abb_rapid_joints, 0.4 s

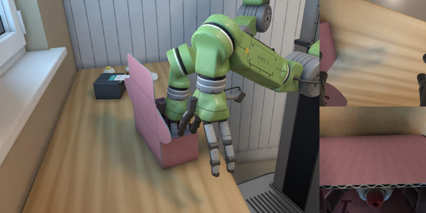R joints -30 7 58 35 31 -110 -25, 553 53 828, 18 0 -98, -1 100 0, 61, tips 18 -38 146, 18 39 147, -18 40 147, -18 -38 146. L joints 6 1 58 64 70 -159 -25, 548 242 926, 10 0 -99, -1 100 0, 126, tips 18 83 143, 18 -83 143, -18 -82 143, -18 82 143. Torso joints 682. Base. Camera 816 722 1326, -29 -84 -46, -93 36 -6
T_ROB_R: MoveAbsJ [-30.4,6.9,57.7,35.0,30.5,-110.4,-24.9], vmax, fine, tool0;
T_ROB_R: g_MoveTo 61.1;
T_ROB_R: Set_thumb [18.3,-38.2,146.0];
T_ROB_R: Set_index [18.4,38.9,146.9];
T_ROB_R: Set_middle [-18.4,40.2,146.7];
T_ROB_R: Set_ring [-18.4,-38.2,146.2];
T_ROB_L: MoveAbsJ [5.7,0.9,57.9,63.8,70.1,-158.8,-25.2], vmax, fine, tool0;
T_ROB_L: g_MoveTo 126.1;
T_ROB_L: Set_thumb [18.1,82.6,142.6];
T_ROB_L: Set_index [18.4,-83.0,142.8];
T_ROB_L: Set_middle [-18.4,-82.0,142.8];
T_ROB_L: Set_ring [-18.4,82.2,142.7];
Set_torso [682.0];
Set_base [0.0,0.0,0.0];

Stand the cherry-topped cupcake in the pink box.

T_ROB_R: MoveAbsJ [-30.2,6.3,63.9,34.4,34.3,-117.6,-21.7], vmax, fine, tool0;
T_ROB_R: g_MoveTo 61.9;
T_ROB_R: Set_thumb [18.3,-39.2,147.0];
T_ROB_R: Set_index [18.4,38.8,147.0];
T_ROB_R: Set_middle [-18.4,39.7,146.9];
T_ROB_R: Set_ring [-18.4,-38.3,146.2];
T_ROB_L: g_MoveTo 125.8;
T_ROB_L: Set_thumb [18.1,82.5,142.6];
T_ROB_L: Set_index [18.4,-82.9,142.8];
T_ROB_L: Set_middle [-18.4,-82.3,142.6];
T_ROB_L: Set_ring [-18.4,82.3,142.6];
Set_base [0.0,0.1,0.0];
